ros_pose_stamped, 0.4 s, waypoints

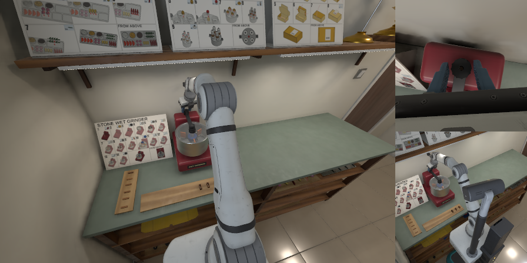R 784 -14 280, 44 10 -89, 23 -97 0, 41. Base. Camera 6 127 731, 75 -21 -63, -27 -96 0
pose: {position: {x: 0.7843, y: -0.0143, z: 0.2797}, orientation: {x: -0.966, y: -0.114, z: -0.231, w: 0.026}}
gripper: {position: 0.0407}
base: {forward: 0.0000, left: 0.0000, turn_left: 0.000}

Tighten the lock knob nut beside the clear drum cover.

pose: {position: {x: 0.7850, y: -0.0141, z: 0.2791}, orientation: {x: -0.845, y: -0.482, z: -0.202, w: 0.113}}
base: {forward: 0.0001, left: 0.0000, turn_left: 0.000}
